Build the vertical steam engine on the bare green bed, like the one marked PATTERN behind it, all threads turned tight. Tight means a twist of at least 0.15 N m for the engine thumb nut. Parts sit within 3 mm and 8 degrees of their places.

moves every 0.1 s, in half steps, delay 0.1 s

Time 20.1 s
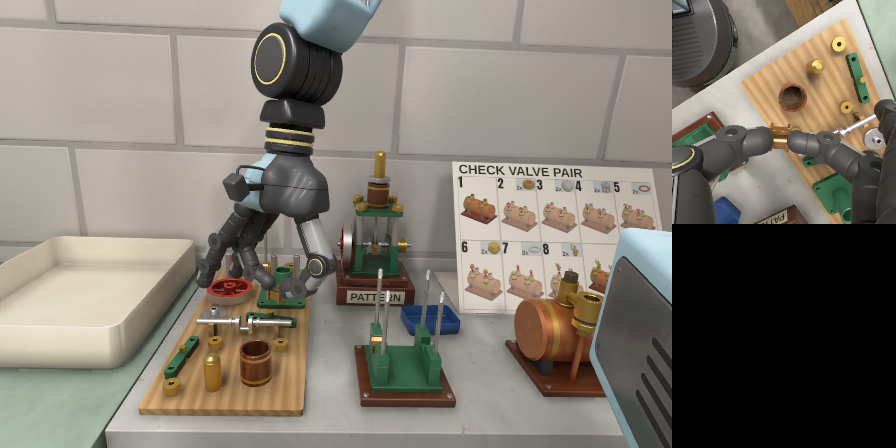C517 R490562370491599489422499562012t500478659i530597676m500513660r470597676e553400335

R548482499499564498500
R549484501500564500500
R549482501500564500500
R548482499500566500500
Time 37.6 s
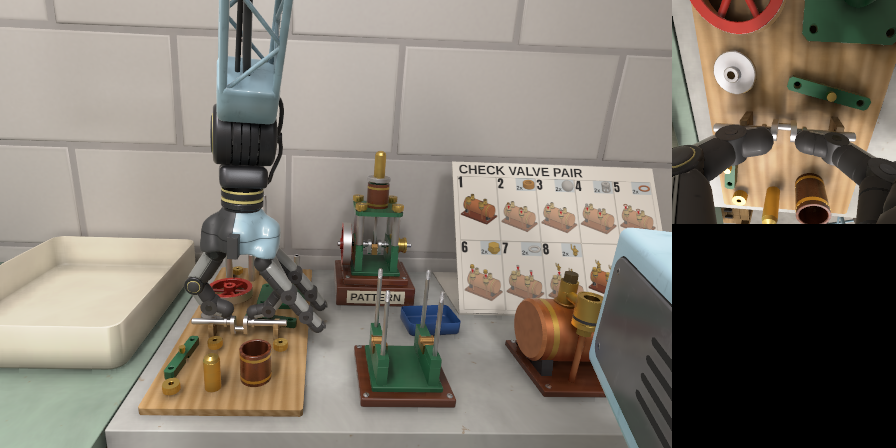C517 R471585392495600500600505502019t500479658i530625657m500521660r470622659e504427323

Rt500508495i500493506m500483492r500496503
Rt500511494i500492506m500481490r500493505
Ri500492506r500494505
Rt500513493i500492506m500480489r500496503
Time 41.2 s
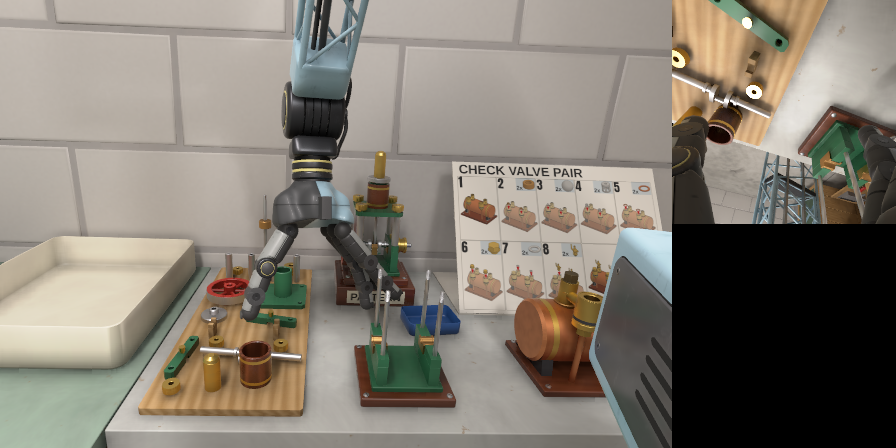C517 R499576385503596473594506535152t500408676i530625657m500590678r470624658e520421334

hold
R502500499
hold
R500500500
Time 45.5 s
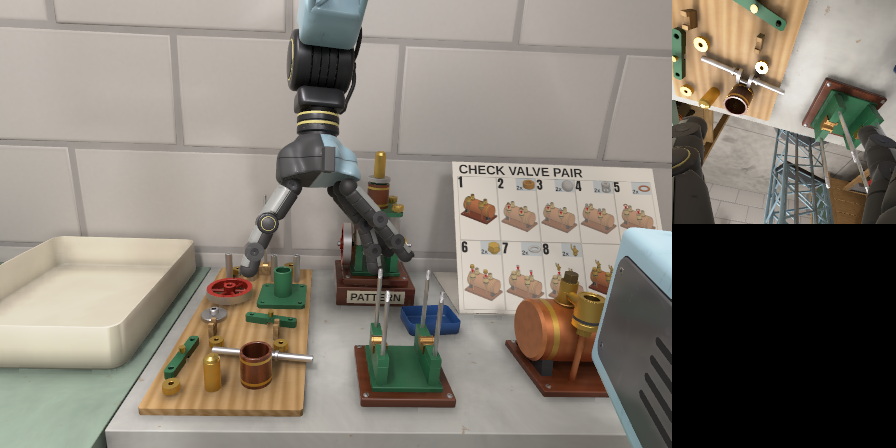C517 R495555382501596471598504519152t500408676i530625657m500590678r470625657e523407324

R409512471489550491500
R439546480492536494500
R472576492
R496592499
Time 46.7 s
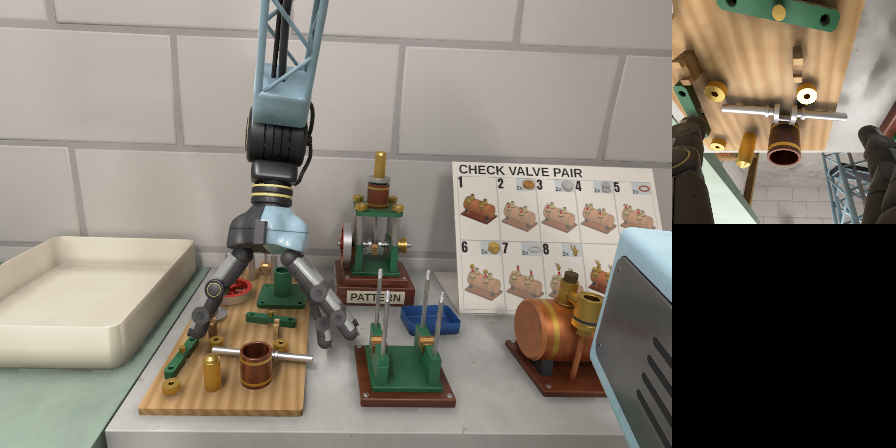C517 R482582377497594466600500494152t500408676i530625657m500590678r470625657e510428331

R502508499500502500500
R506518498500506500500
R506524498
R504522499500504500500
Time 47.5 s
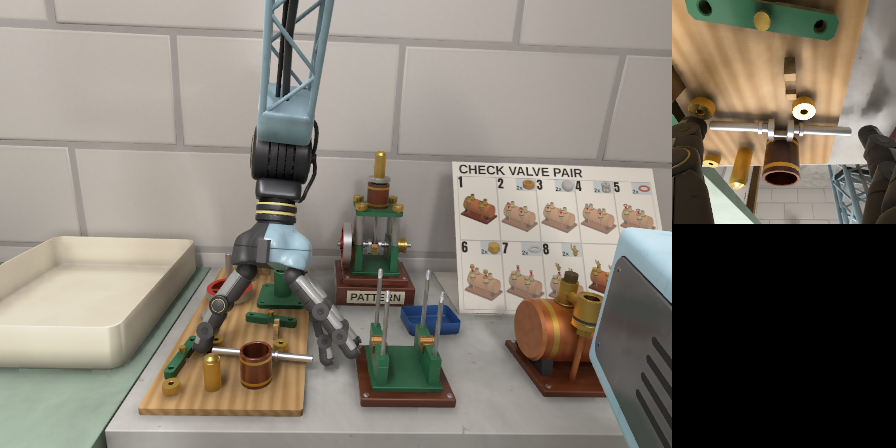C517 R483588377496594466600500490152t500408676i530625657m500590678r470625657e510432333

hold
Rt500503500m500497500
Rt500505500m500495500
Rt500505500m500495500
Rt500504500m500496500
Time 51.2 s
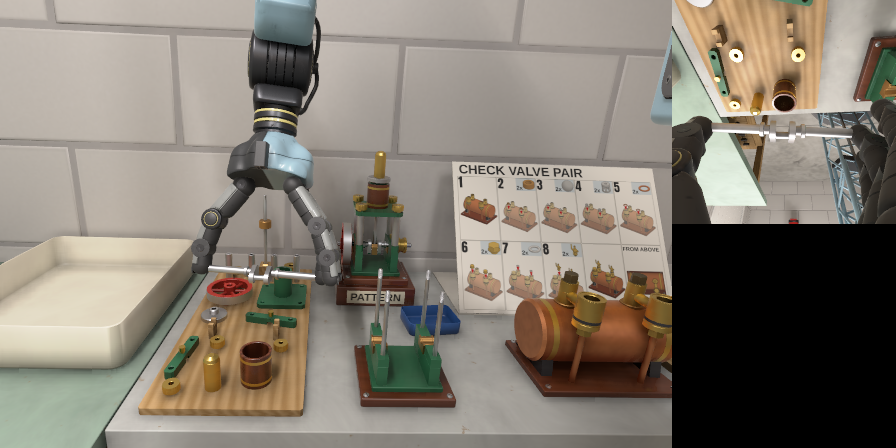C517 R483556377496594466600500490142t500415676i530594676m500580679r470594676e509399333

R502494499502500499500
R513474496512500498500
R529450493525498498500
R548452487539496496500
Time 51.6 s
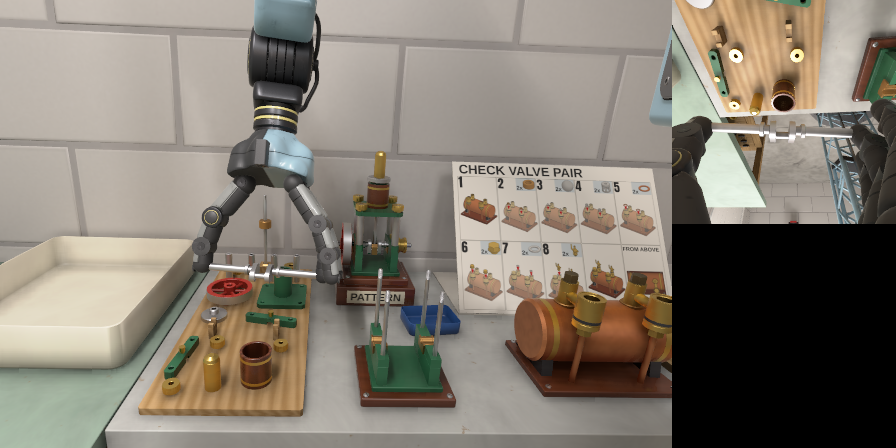C517 R484553377497596471600500490142t500415676i530594676m500580679r470594676e510392328

R562470482549496495500
R566486483553496496500e494432416
R565488486553494496500
R565488486551496494500
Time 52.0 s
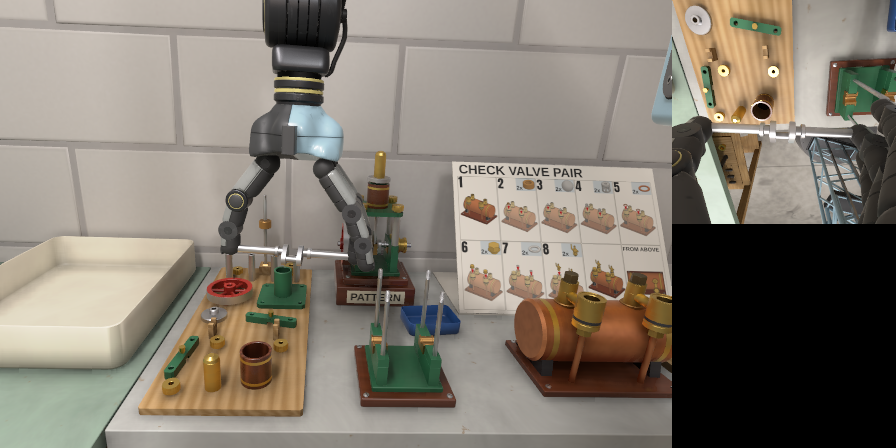C517 R497548375499600504600501494142t500415676i530594676m500580679r470594676e511377313

R561490487549496495500
R559492487549496495500
R561494487549498495500e484498471
R560492485547498497500e459518465
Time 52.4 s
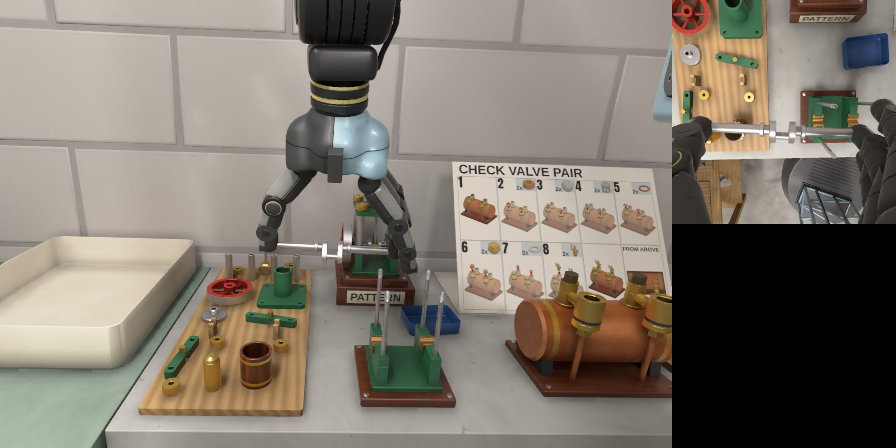C517 R509545373501592538600500497142t500415676i530594676m500580679r470594676e512372307

R558494484547496497500e431540455
R556498486547496497500e405568446
R557504488549496497500e394596452
R553512489546496498500t500516504m500478503
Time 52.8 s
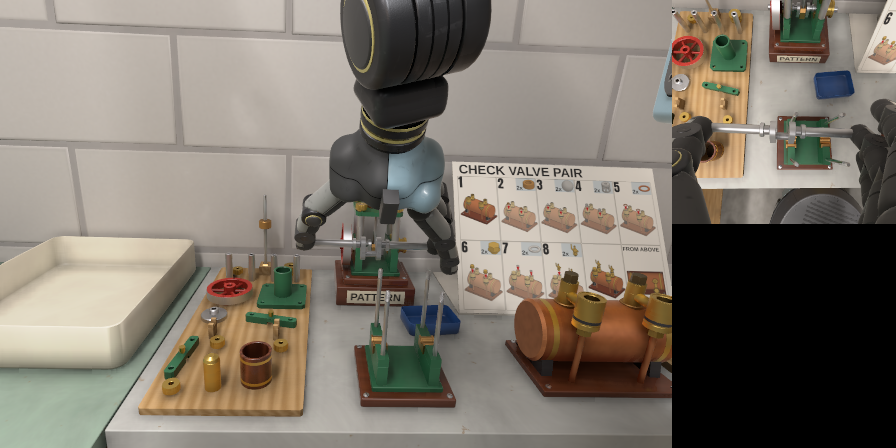C517 R521544371501575566600499500142t500415676i530594676m500580679r470594676e497383299

R546528492540498500500e423622514
R541542495534498500500e441628540
R532556494527498498500e454630546
R520572496516498499500e459624536
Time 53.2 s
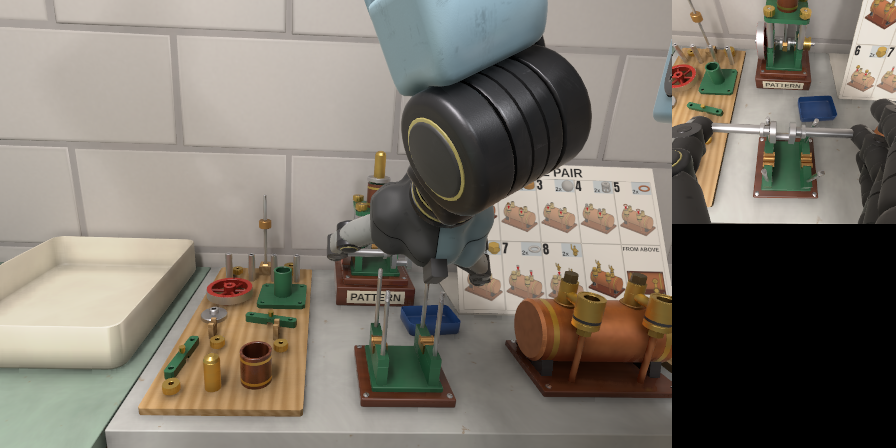C517 R530550370499555583600498502142t500415676i530594676m500580679r470594676e484408305

R508582498506500500500e468614525
R502586499e477604520
R502580499e482588514
R502566499
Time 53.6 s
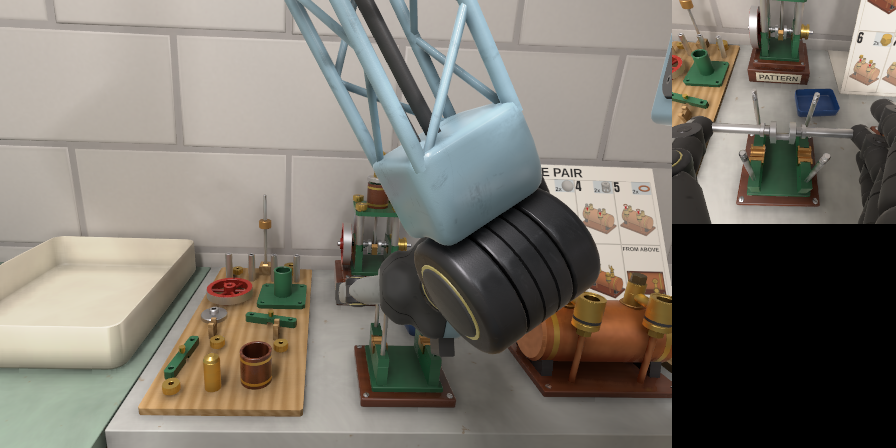C517 R532567370499551586600498502142t500415676i530594676m500580679r470594676e478430309

R499546498
hold
R500504500
hold
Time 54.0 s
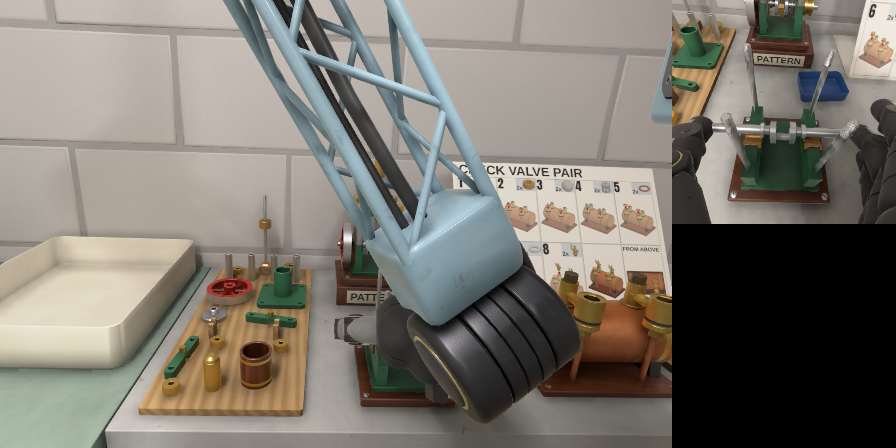C517 R532575369499551586600498502142t500415676i530594676m500580679r470594676e478437310

hold
R502500499502500499500
R502506499504500501500
R502510499507498502500
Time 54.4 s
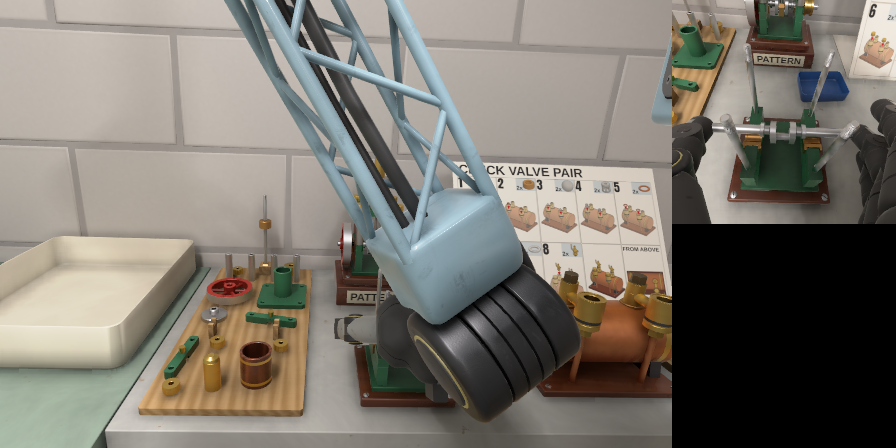C517 R532575369500551586600498502142t500415676i530594676m500580679r470594676e477438310

R502512499509498501500
R502510499
R501512497
R500510500e496514495
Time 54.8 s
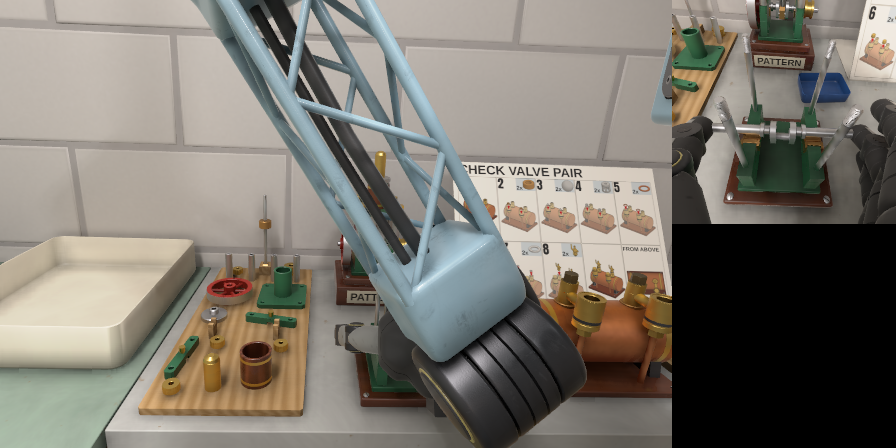C517 R532577369498547588600498503142t500415676i530594676m500580679r470594676e476444310

R500510500
hold
R502502499
hold
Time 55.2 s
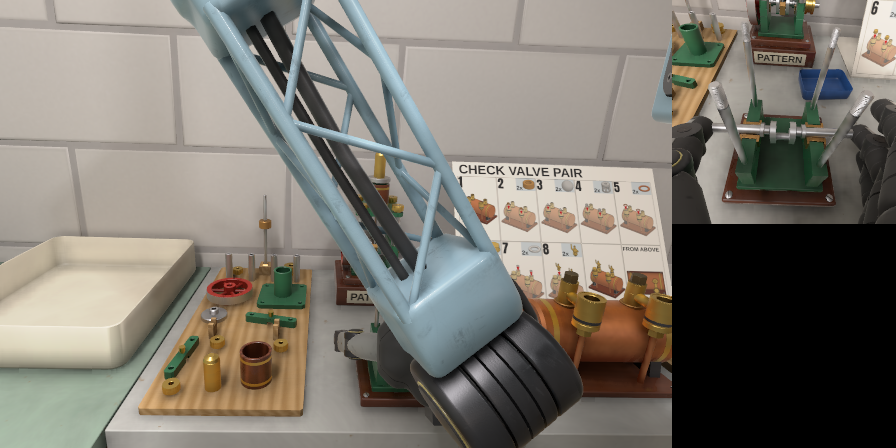C517 R532579369498547588600499503142t500415676i530594676m500580679r470594676e476446309

hold
Rt500511503m500483503
Rt500504501m500494501
Rt500499500m500501500
hold
Rt500499500
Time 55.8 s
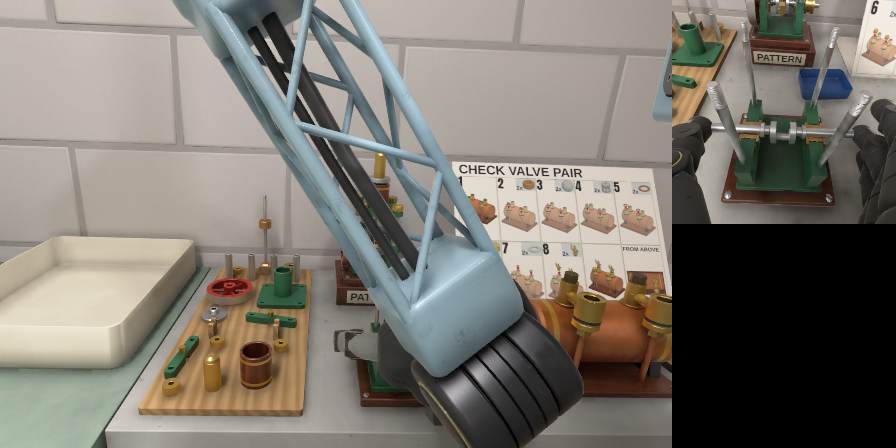C517 R532579370498547588600499503146t500413676i530594676m500583678r470594676e476446309

Rm500500501
Rt500497501i500504498m500503501r500504498
Rt500495500i500512494m500508500r500513494
Ri500516492r500520489
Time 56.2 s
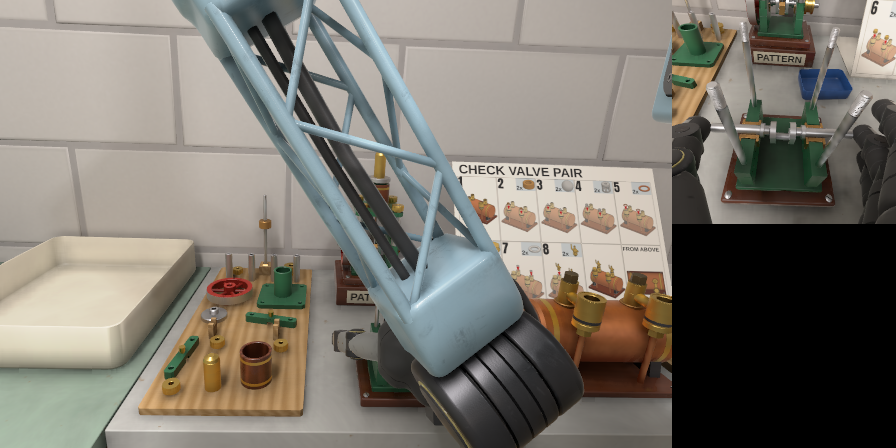C517 R532579370498547588600499503152t500409676i530599674m500587679r470599674e476446309

Ri500520488r500519488
Rr500514490
Ri500512492r500511492
Ri500508494r500507494
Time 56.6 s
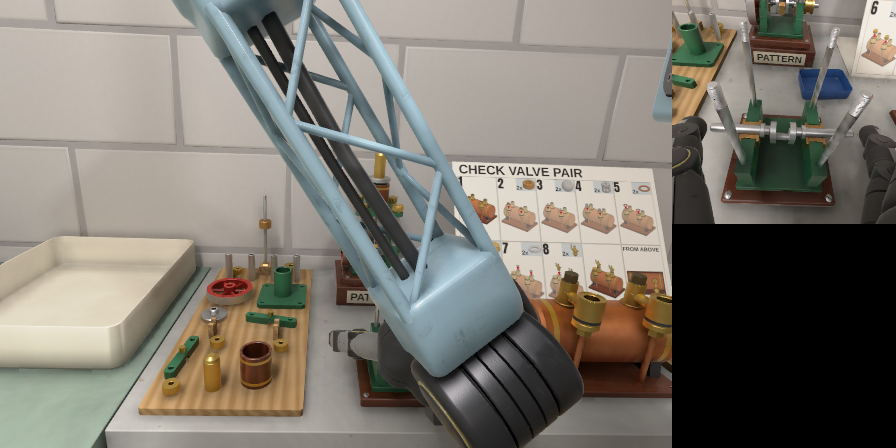C517 R532579370498547588600499503152t500407676i530619662m500591678r470621661e476446309

Ri500506495
Rr500503497
R500496500t500502500m500498500r500504496
R500472500t500506500m500494500r500504496
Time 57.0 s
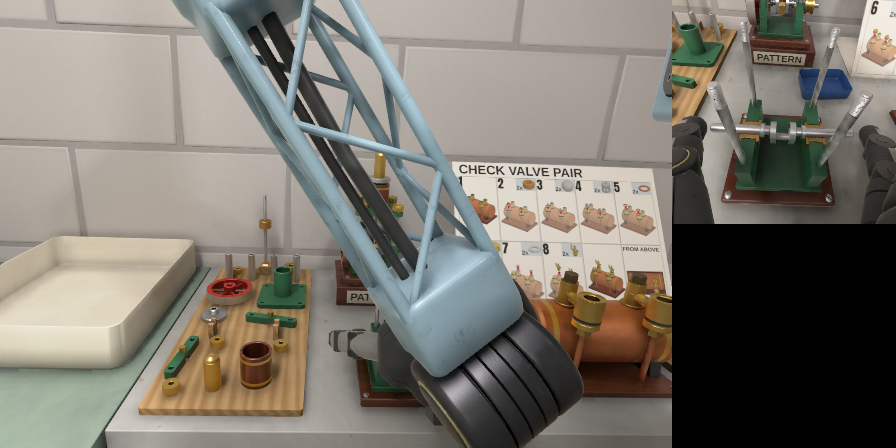C517 R532579370498547588600499503152t500408676i530624657m500590678r470621660e476445309

R502444499t500508500m500492500
R502428499t500510500m500491500e507426489
R502426499t500510500m500490500e507424483
R500428500t500509499m500490499e512424486
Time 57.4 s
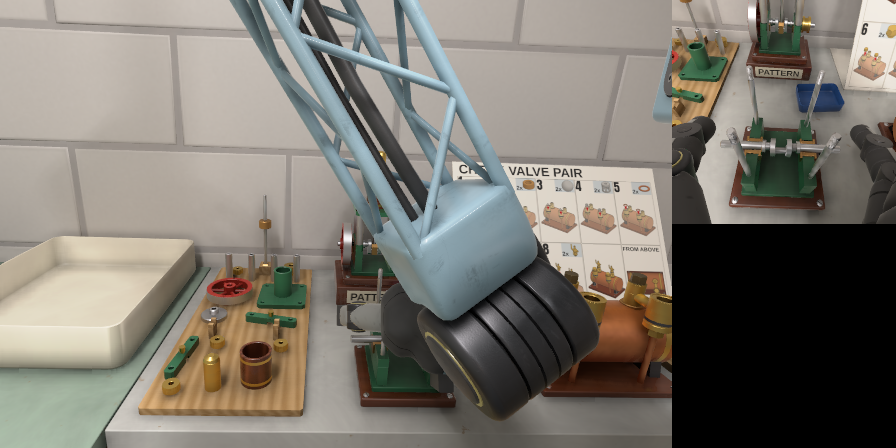C517 R532566369498547588600499503135t500420676i530625657m500578679r470620661e477432308

R500428500t500507499m500490499e514420485
R500426500t500506500m500490500e517418482
R498426501500500500500t500506500m500490500e521414481
R493428504496498499500t500507500m500490500e532404483
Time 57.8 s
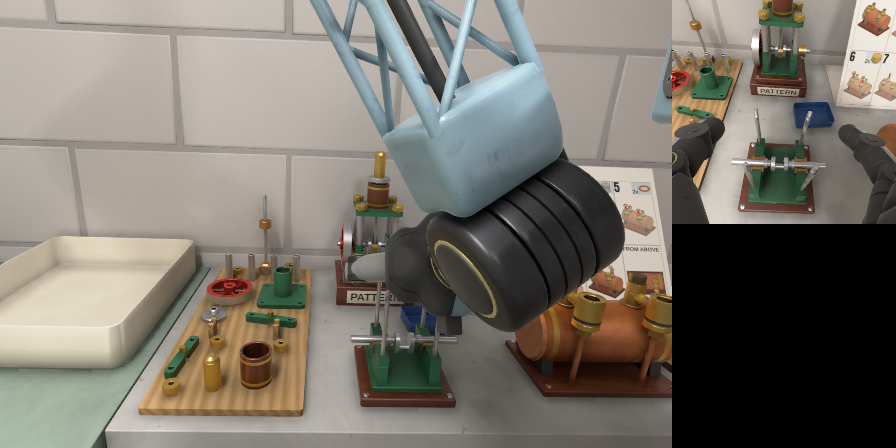C517 R532551369498547588600499503114t500428676i530625657m500565678r470620661e481414304

R487434511491494497500t500508500m500489500
R473458521480490496500t500508500m500489500
R460484527471486495500t500509500m500489500
R452506534467484494500t500509500m500489496e571416524
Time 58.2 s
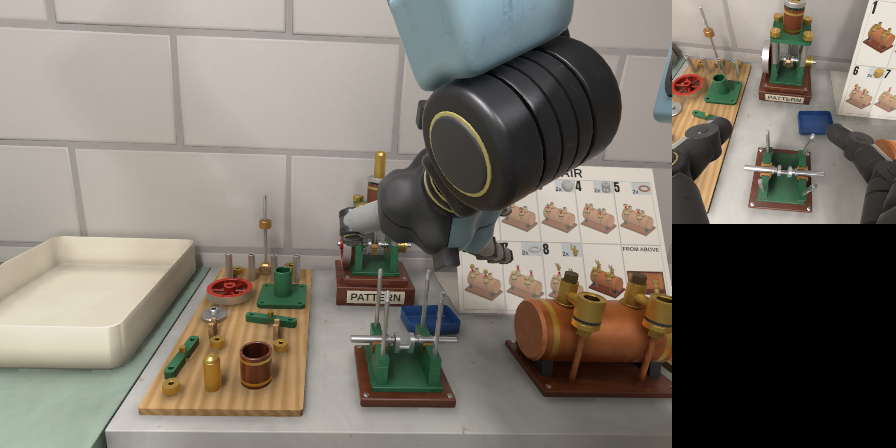C517 R526542373494558581599497510092t500436676i530625657m500552678r470620661e493392304

R450520535465484495500t500509500m500489491e567436531
R450526535463482495500t500509500m500489487e563452541
R450528535463482495500t500509500m500490486
R451528537463482495500t500509498m500490491
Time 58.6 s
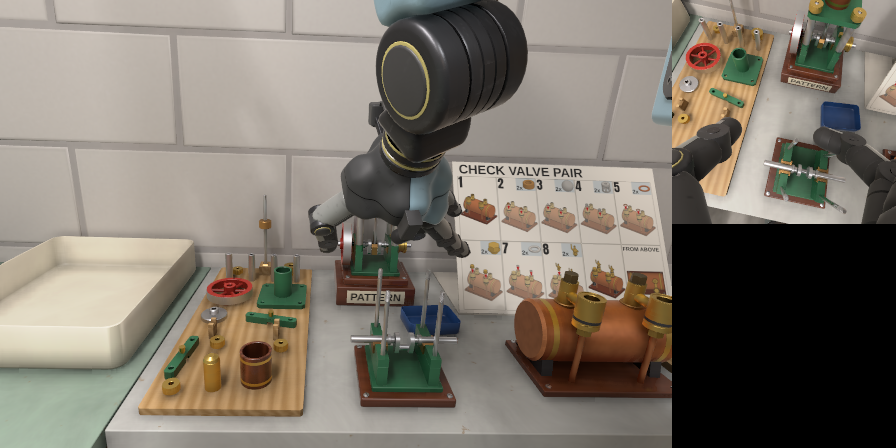C517 R516547380488577563597496522066t500446676i530625657m500536664r470620661e505382312

R450530535462482493500t500510493m500490496
R451528537464482493500t500511488m500490499
R450530535465482490500t500511484m500490499
R448530535467482488500t500510488m500495500
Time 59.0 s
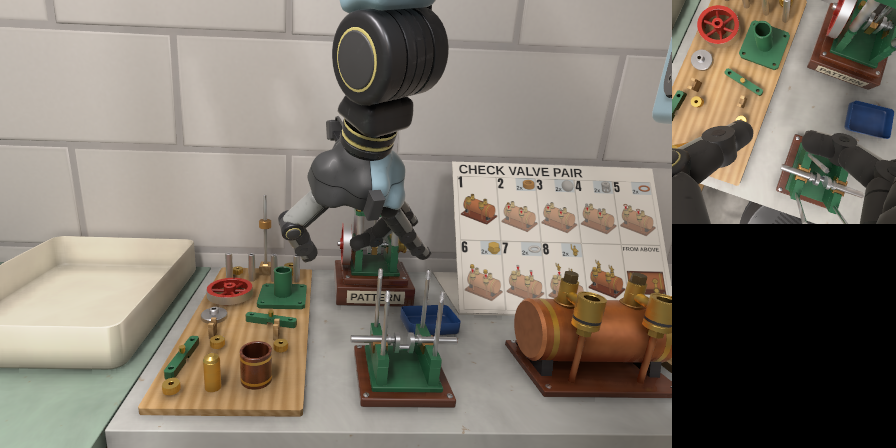C517 R504555388488592538593497537037t500463662i530625657m500523660r470620661e517381324

R448532535466482486500t500508493m500495500
R449532537465484484500t500507498m500495500
R449532537467484483500t500506500m500496500
R446532536468482485500t500505501
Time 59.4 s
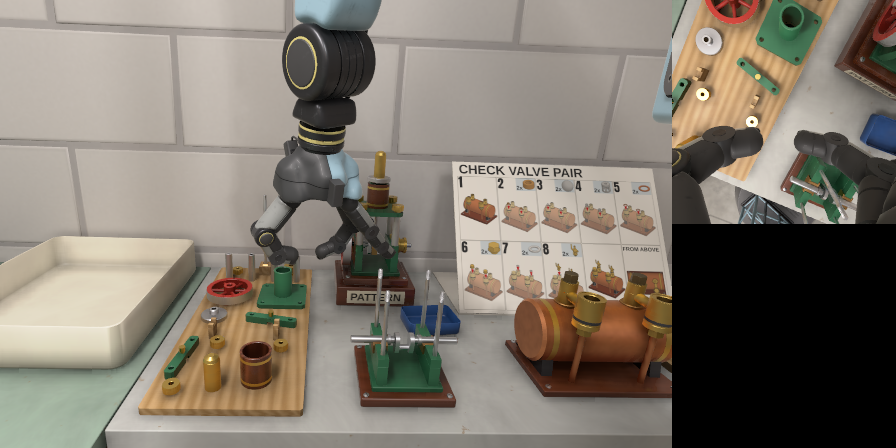C517 R495561394495598517588496547025t500470657i530625657m500518660r470620661e524389338

R448534534468482485500t500506501
R453536532470484486500t500505500e512588563
R458540526473488488500t500505500
R468546519480490492500t500505500
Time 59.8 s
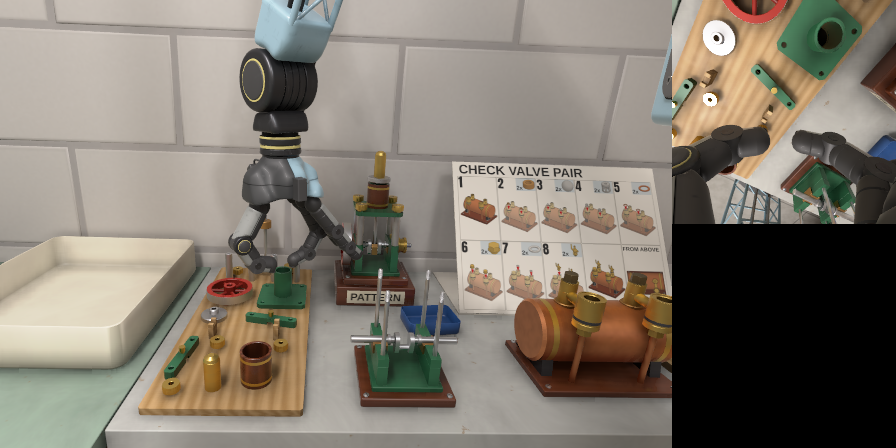C517 R485569400505600496582498557018t500476658i530625657m500518660r470620661e526406351

R479548513486492494500t500501499m500498499
R487548506t500503498i500496503m500494497r500503498
R495542504497498499500t500502500i500501500m500501500r500505496
R498526501t500502499i500500501m500498499r500504497
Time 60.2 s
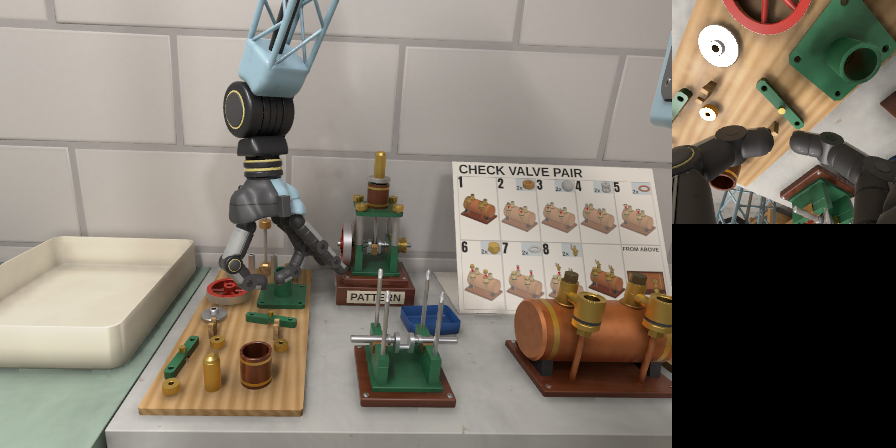C517 R482578402509599489580500560012t500479657i530622659m500514659r470622659e524419355

Rt500501501i500502498m500503502r500503497
Rm500502501
R502498499i500501499
Ri500505496
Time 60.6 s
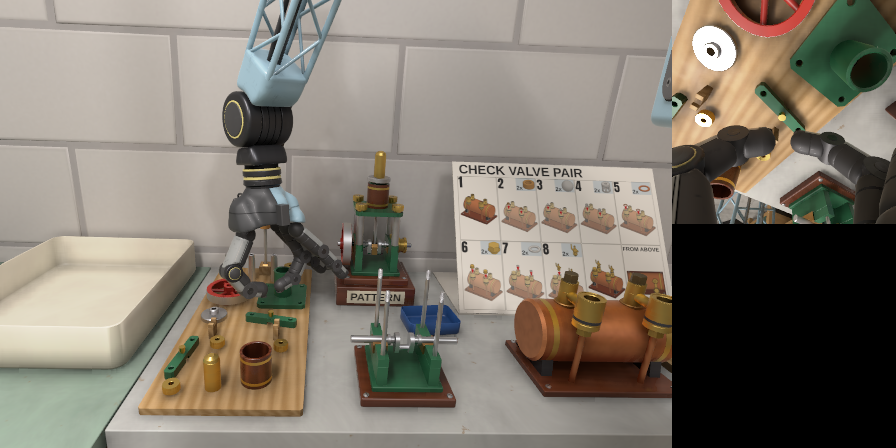C517 R481580402509599489580500560014t500480658i530621661m500517660r470625657e524420355

Ri500505496
R500510500i500502498
R499530498
R497542499t500504500m500497500
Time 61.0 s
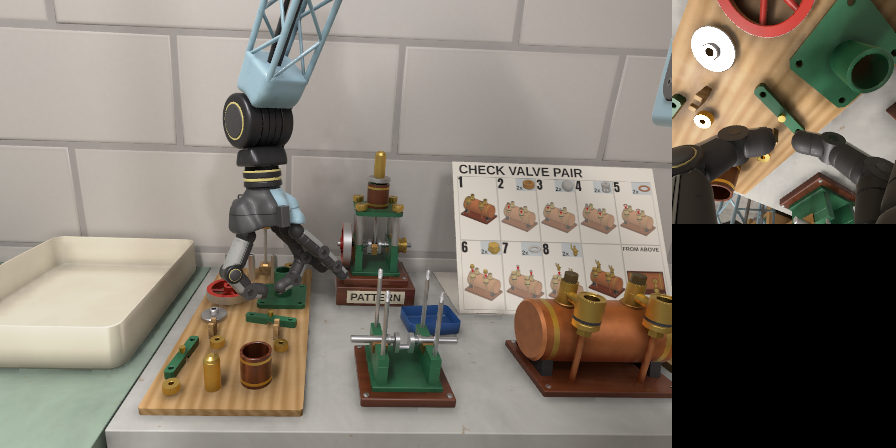C517 R481582402509599489580500560014t500480658i530623659m500517660r470625657e523422356

R498540501t500505500m500495500
R500528500t500505500m500495500
R502512499t500504500m500495500
Rt500504500m500495500
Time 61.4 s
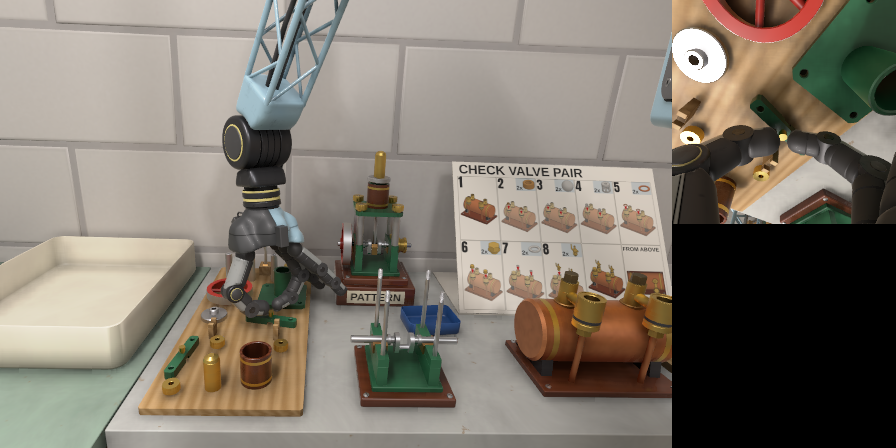C517 R481589402509599489580500560004t500485658i530622659m500512660r470625657e522428357

Rt500504500m500495500
Rt500500499m500498499r500499501
Rt500502497i500500499m500495496r500496504
Rt500504497i500499501m500494496r500493506
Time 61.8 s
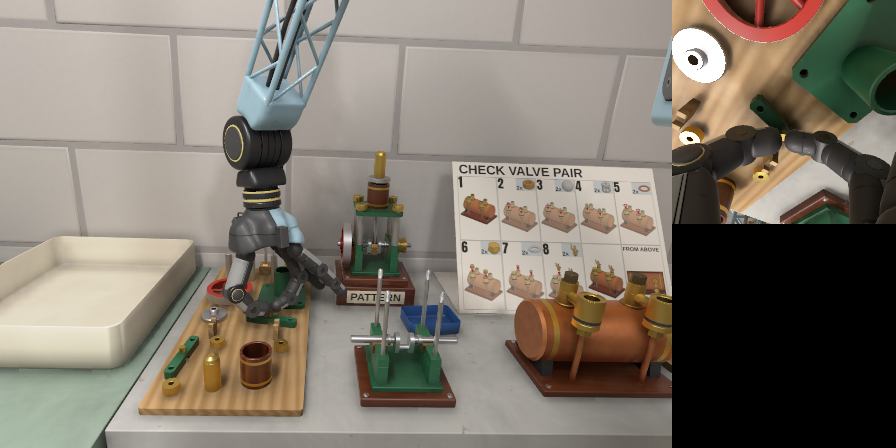C517 R481588402509599489580500560002t500485658i530621660m500510660r470624658e522427357

Ri500498501m500493497
Rt500505498i500499501m500493497
Rt500506497i500498502m500492496r500495504
Ri500494504r500494504
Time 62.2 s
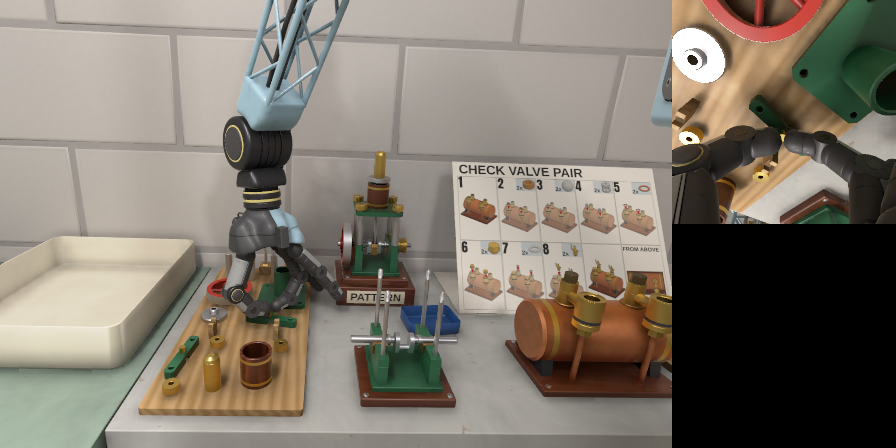C517 R481588402509599489580500560001t500486658i530619662m500510660r470617663e522427357

R506486494500492500500i500497503m500490495r500494504
R518458486500478500500t500507496i500496503m500490494r500495503
R534438474500460500500i500494504m500489494r500494504
R546434466500446500500t500508495i500495504m500488493r500493504
